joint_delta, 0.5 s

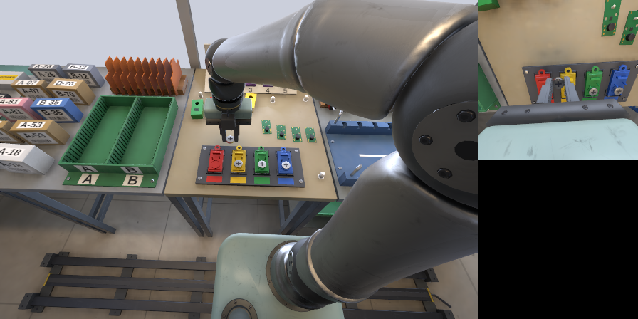R joints 7 1 39 119 -1 60 30, 360 196 75, 0 0 -100, 4 -100 0, 23. Torso joints 315. Camera 2 153 513, 54 3 -84, 5 -100 0

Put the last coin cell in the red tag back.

R448477545551516468604496
